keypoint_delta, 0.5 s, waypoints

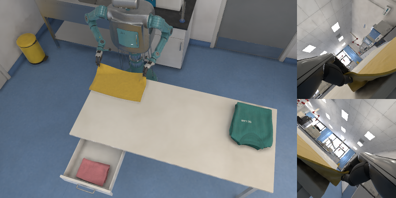R -518 1794 1474, -11 69 -71, -10 -72 -68, 0, tips 14 42 124, 22 50 126, 5 44 122. L -91 1789 1340, -32 69 -65, 30 73 62, 0, tips 15 -39 125, 21 -50 126, 4 -49 125. Base. Camera 2678, -3 85 52, 100 3 0

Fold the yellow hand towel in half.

R500500500501503503500497497t505532483i496475487m500496498 L496496500496501504495502504t505462480i497525487m501510494
